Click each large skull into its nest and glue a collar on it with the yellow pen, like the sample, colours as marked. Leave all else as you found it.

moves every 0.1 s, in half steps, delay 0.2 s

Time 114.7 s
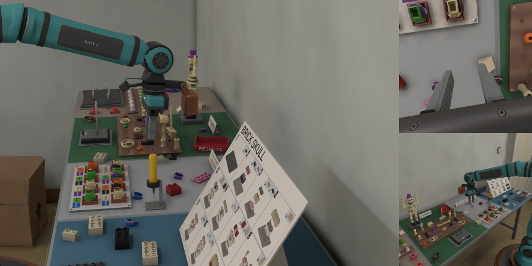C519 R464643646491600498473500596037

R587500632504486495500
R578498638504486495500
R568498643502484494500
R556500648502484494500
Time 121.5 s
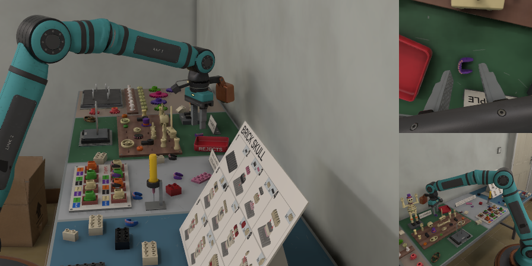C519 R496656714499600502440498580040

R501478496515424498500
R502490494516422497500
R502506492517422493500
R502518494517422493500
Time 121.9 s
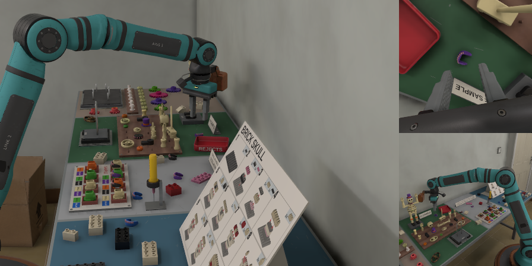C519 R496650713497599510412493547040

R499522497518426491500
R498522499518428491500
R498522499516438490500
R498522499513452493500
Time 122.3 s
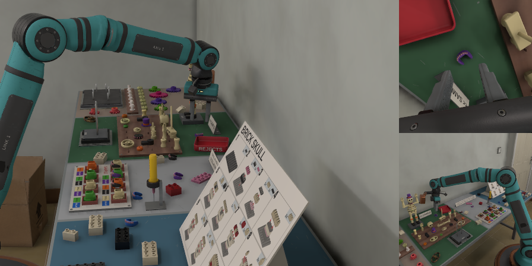C519 R496654713495598518400495502040

R498516499508470494500
R498508499
hold
R499498497
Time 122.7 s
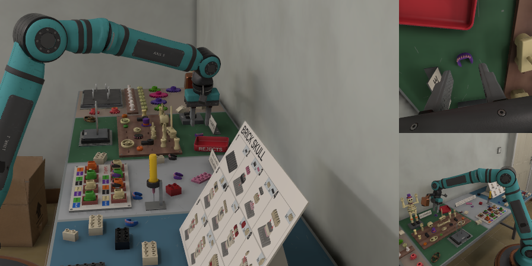C519 R496658713494597523403500474040

hold
hold
R497510501500496500500
R498524506499494502500
R497534510499492502500
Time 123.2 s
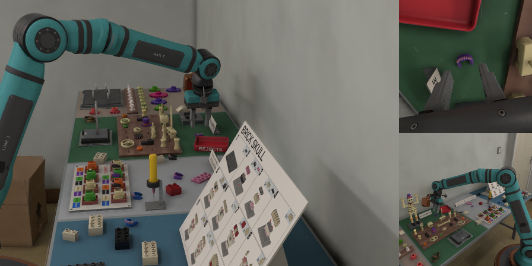C519 R496658713494597523404500473040

R497534510
R496530507
R496526505
R497516503
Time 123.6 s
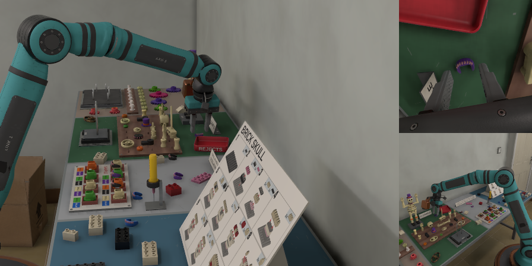C519 R496665715492597523405499470040

hold
hold
hold
R498498499500500500497
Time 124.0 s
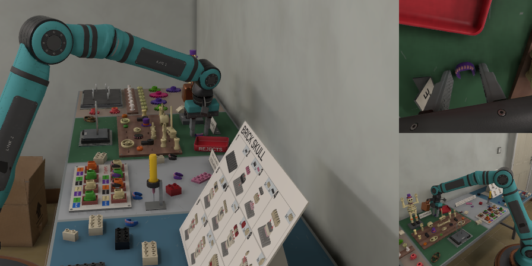C519 R496667716492597523405499470040

R498498499500500500497
R499498497500500500497
R499496497
R499496497501500498497
hold
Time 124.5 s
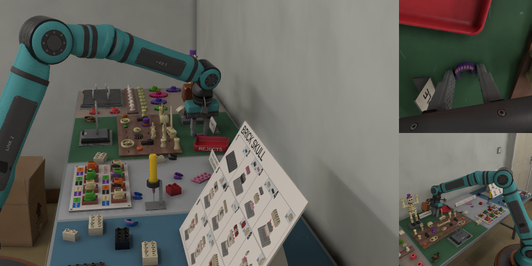C519 R496667716492597523405499470034

R498496499500500500497
hold
R498498499500500500497
hold
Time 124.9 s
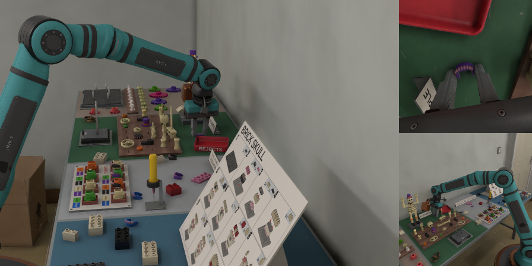C519 R496667716492597523405499470029

R499494497500500500497
R499478497500500500497
R497456495500500500497
R492424487500502500497
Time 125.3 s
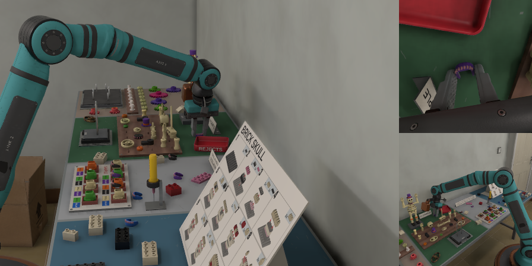C519 R496667716492597522405499470028

R483402474498508499497
R469390451496524501497
R456392427493540502497
R444418399491554501497
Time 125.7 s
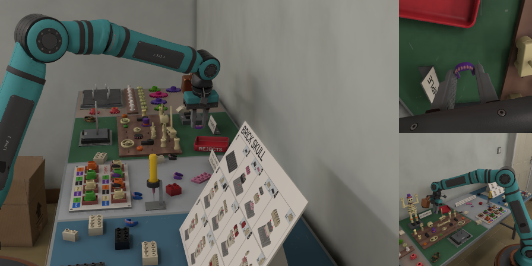C519 R494655713493597522404499472028

R437450380491562501497
R430478367492566500497
R424492367494568500497
R415496369494568500497
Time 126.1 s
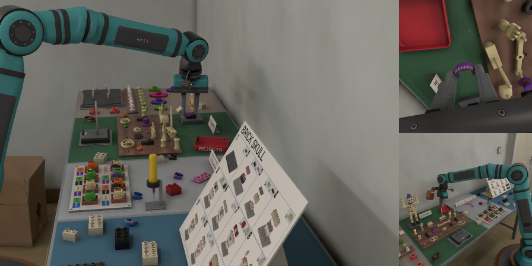C519 R485642696498598519400498504028

R410498373494568498497
R404498378494566498497
R396498384497568497497
R389498394497568495500
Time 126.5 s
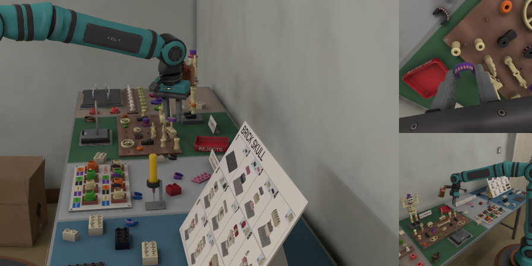C519 R471642673506599515410499544028

R379498404499568496497
R374502414499566496500
R371512422502566494497
R372530426502566492497
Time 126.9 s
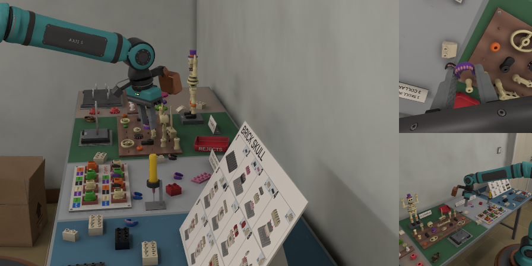C519 R452642655513599510435501576028

R378546426504564493500
R389556426504556495500
R401558429504542495500
R421550444501526496497
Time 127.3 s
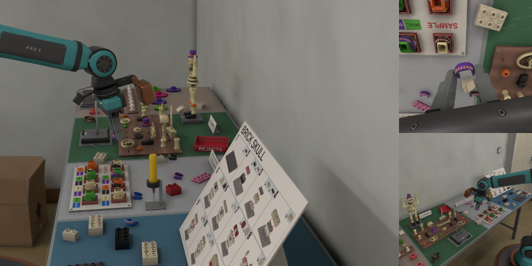C519 R431647642521598506469501595028

R442536459501512498497
R467520477500504500497
R484508491500502500497
R494502498499500502497
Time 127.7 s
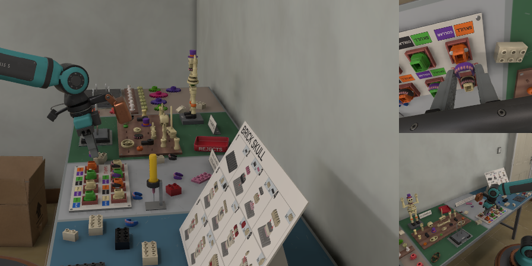C519 R418656632523597504485500599028

R498498499500500500497
R500498500
R500498500500500500500
hold
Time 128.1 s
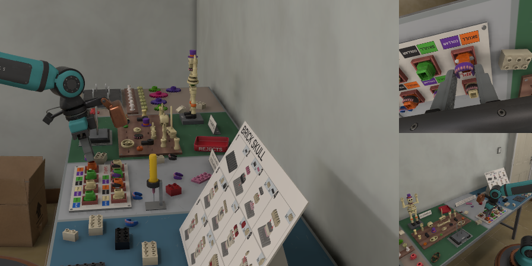C519 R417656632523597504485500599028

hold
hold
hold
hold
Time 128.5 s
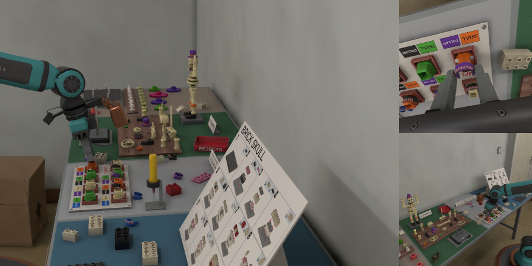C519 R417656632523597504485500599028

R497498501
hold
hold
R499500502
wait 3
R497508501
R497518501501500498500
R498526499501500498497
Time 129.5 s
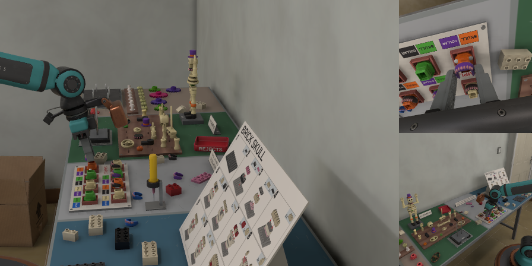C519 R417657632523597504485500599028

R500526500501500498497
R500524500
R500520500
R500512500
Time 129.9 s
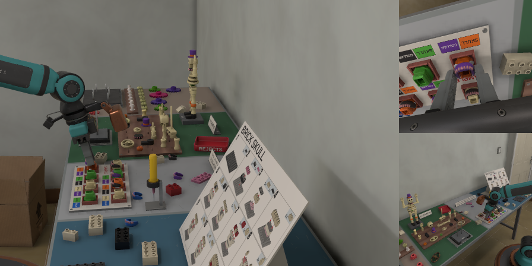C519 R417661632524597504485500599028

hold
hold
R500500500498500499510
R500500500498500499509
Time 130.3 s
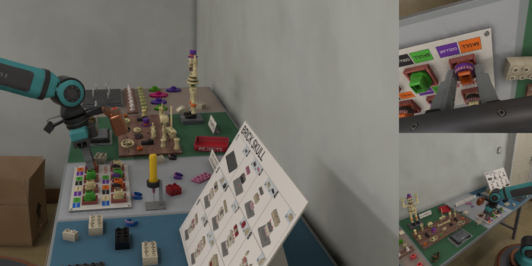C519 R417663632524597504485500599028

hold
hold
R497496501
R498478499
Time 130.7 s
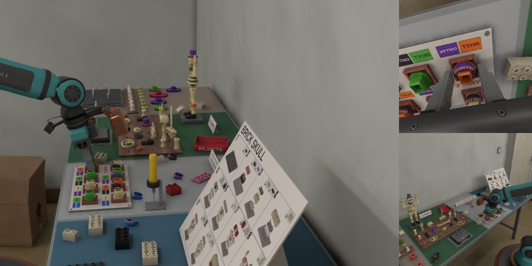C519 R417663632524597503485500599037

R501454496
R517422480501502503500
R533398460500502506500
R551386438499504510500
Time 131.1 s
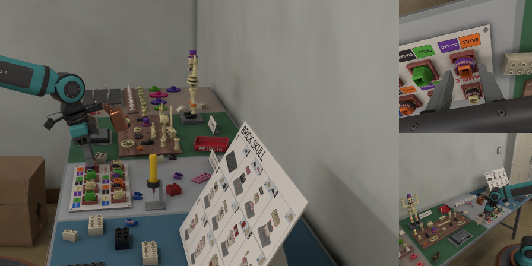C519 R418657631524597503485500599037

R564386424498504512500
R577398409498506514500
R586414399498506514500
R593438389498506514500
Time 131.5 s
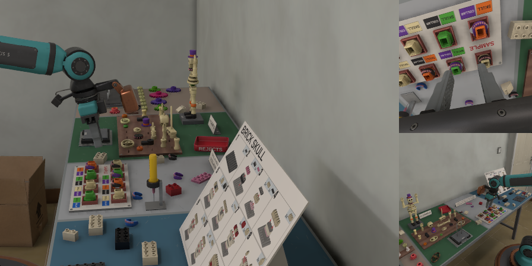C519 R428638619517598503487499599037

R600458382497504516500
R603478377497504516500
R603490377497506516500
R601498379496506513500
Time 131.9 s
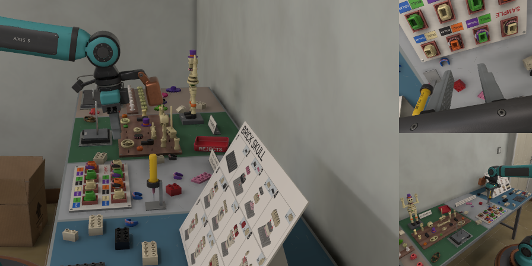C519 R445629600508600502490499600037

R594500387496504511500
R577502407
R557500432497502503500
R531500461
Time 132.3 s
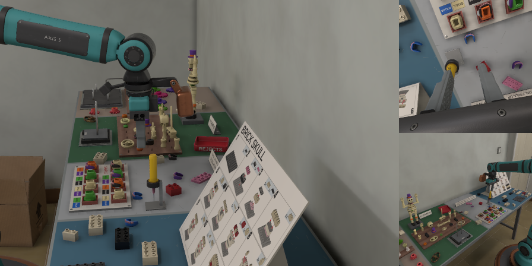C519 R462629581501600501493499600037

R514498483
hold
hold
hold
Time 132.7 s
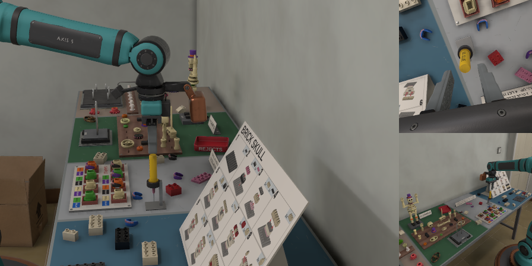C519 R466629576500600500494500600037

R498514499
R498532499
R498554499
R498566499500498500500
R498568499
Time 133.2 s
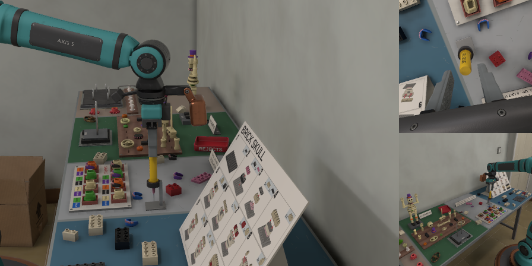C519 R466634576500600500494500600037

R497564501
R497552501
R497540501
R498524499
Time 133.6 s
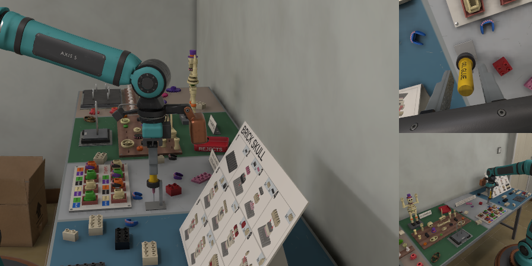C519 R466645576500600500493500600037

hold
hold
hold
R497498501500500500495
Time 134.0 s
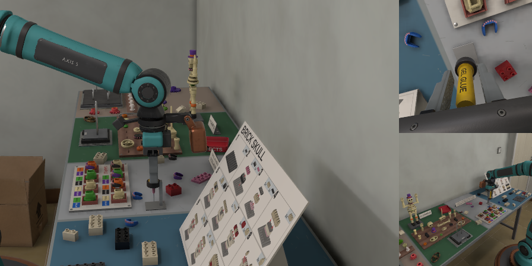C519 R466649576500600500493500600037

hold
R497498501500500500495
hold
R500498500500500500495
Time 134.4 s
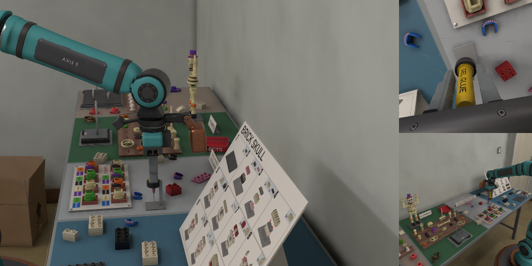C519 R466649576500600500493500600027

hold
R500498500500500500495
R497496501
R497496501500500500495
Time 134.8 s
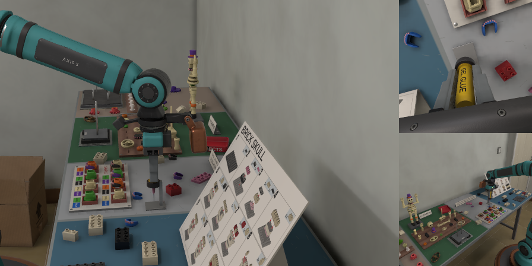C519 R467649576500600500493500600019

hold
R498494499
R498478499
R498456499
R497432501
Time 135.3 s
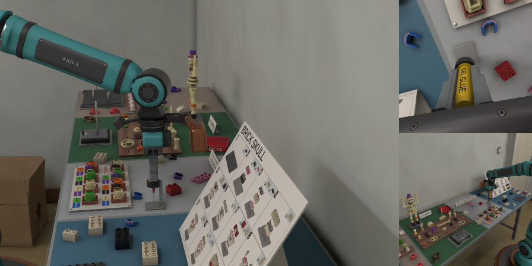C519 R466648576500600500493500600018

R497416501
R497408501
R496406501
R484416503
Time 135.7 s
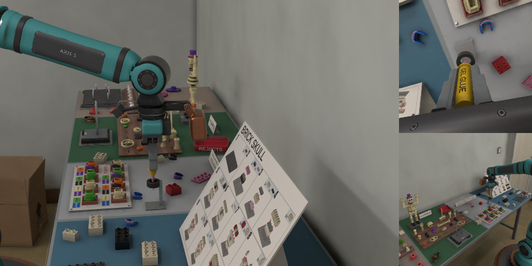C519 R466637576500600500493500600018

R463432505
R425468512
R396506518
R393554521
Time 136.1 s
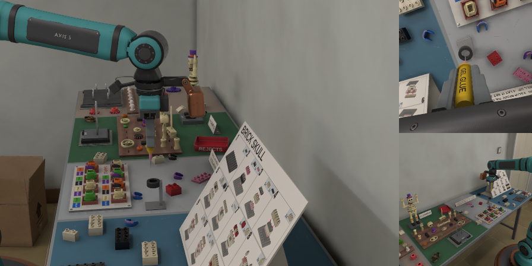C519 R463624577500600500493500600018

R411588516
R442592511
R465574506
R482542503
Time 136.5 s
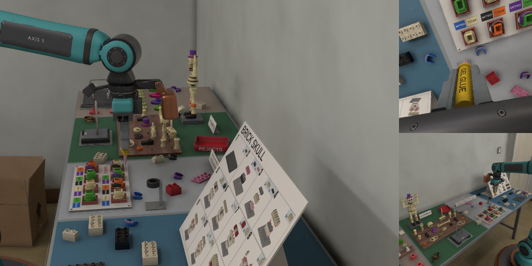C519 R446633579500600500493500600018

R491518501
hold
hold
hold
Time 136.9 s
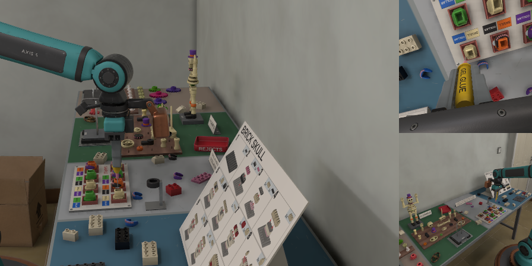C519 R443641580500600500493500600018

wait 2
R498508499500502500500
R499518497
R499528497
R498532499
R497528501
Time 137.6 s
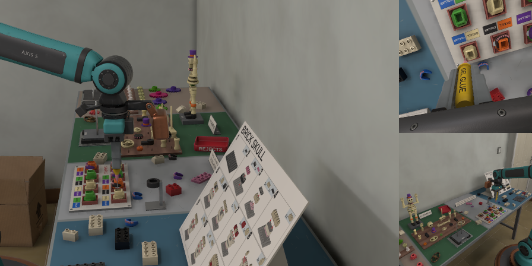C519 R443643580500600500494500600018

R497520501
hold
R498500499
R498482499
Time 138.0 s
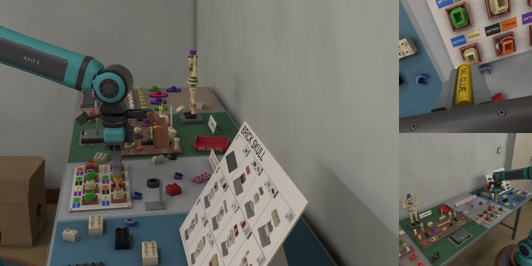C519 R443648580500600500494500600018

R498466499
R498456499
R499456502
R498464514
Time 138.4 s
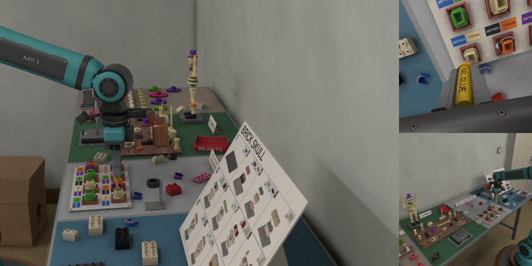C519 R443645580500600500494500600018

R496478526
R493492536
R494502534
R493516521
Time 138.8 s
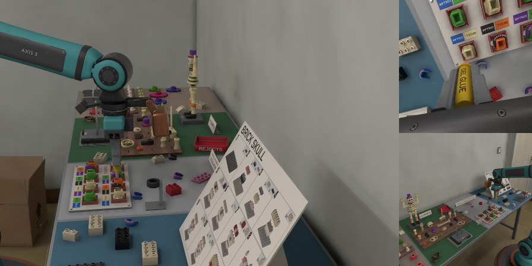C519 R443640582500600500494500600018

R495528509
R497536501
R499536497
R499528497
